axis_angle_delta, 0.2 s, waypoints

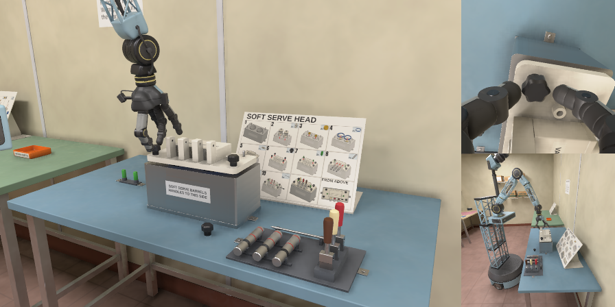R 618 129 217, 10 5 -99, 89 43 11, 33, tips 0 -30 175, 30 108 170, 0 26 177, -30 106 170. Base. Camera 7 -876 486, 66 71 -26, 73 -68 -3

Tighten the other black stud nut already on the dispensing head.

position: -0.1 -1.4 3.5; rotation: 0.00 0.00 1.00 4.5; gripper: 5.8; thumb: 0.0 -1.3 0.1; index: 0.0 1.0 -0.7; middle: 0.0 1.3 0.1; ring: 0.0 1.3 -0.9
base: 0.0 0.0 0.0
